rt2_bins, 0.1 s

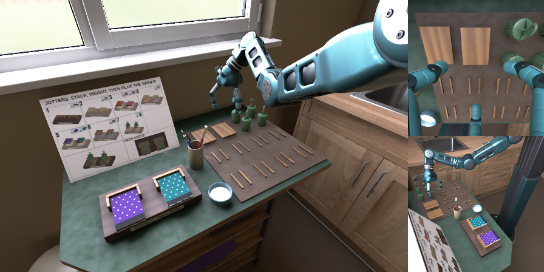R 631 71 161, 0 0 -100, -17 -99 0, 94, tips 0 -56 152, 47 27 152, -48 27 152. Base. Camera -103 266 551, 80 -10 -59, -14 -99 -2

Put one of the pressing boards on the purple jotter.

0 128 128 121 128 128 128 93 128 128 128 128 128 128 128 128 128 128 128 128
